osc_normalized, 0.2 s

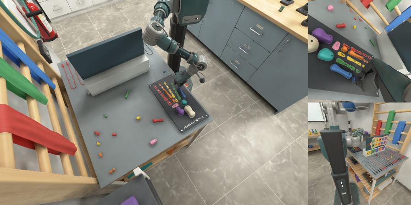R 509 -152 834, -9 -1 -100, 5 -100 0, 0, tips 14 39 124, 17 48 124, 7 43 69, -10 41 62, -21 39 56. Base. Camera 1076 -413 1692, -48 7 -88, 18 98 -2

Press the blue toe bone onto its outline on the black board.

[0.000, -0.001, 0.064, 0.000, 0.000, 0.000, 1.00, 0.000, 0.000, 0.000, 0.000, 0.000, 0.000, 0.000, 0.000, 0.000, 0.000, 0.000, 0.000, 0.000, 0.000, 0.000, 0.000, 0.000, 0.000]
